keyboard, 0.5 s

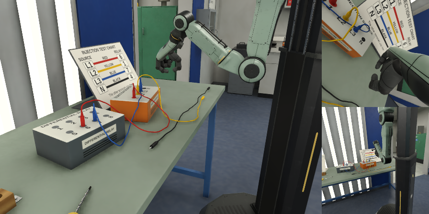R 53 244 1179, 32 89 33, -91 20 36, 10, tips 22 36 129, 23 77 130, 8 53 90, -13 49 79. Base. Camera 400, 0 34 94, 100 0 0

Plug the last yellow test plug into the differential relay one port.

> d69 f27 w36 k9 j6
